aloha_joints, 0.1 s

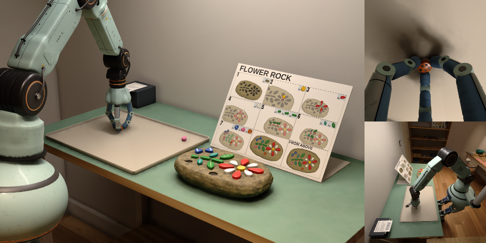R joints -18 38 98 -4 36 102, 474 164 23, 0 0 -100, 17 -98 0, 19, tips 0 -17 148, 15 9 148, -16 9 147. Torso joints 260. Base. Camera -817 -1281 753, 70 62 -35, 66 -75 0
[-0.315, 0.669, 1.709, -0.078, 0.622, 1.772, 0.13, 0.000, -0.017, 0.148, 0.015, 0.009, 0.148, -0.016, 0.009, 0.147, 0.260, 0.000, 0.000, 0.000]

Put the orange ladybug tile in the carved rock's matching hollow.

[-0.315, 0.669, 1.709, -0.078, 0.622, 1.773, 0.03, 0.000, -0.013, 0.145, 0.009, 0.006, 0.144, -0.011, 0.006, 0.144, 0.260, 0.000, 0.000, 0.000]
